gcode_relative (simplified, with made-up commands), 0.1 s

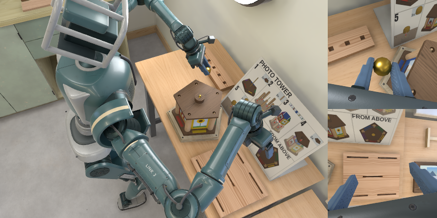R 445 -410 268, 34 -15 -93, 24 -94 24, 96. L 497 17 182, 46 -31 -83, -57 -82 -1, 31. Base. Camera 24 -649 1052, 20 52 -83, 93 -38 -1

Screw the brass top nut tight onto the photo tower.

T2 G91 G1 X-15.4 Y-19.1 Z8.9 A-0.1 B0.0 C-1.5 S21.4
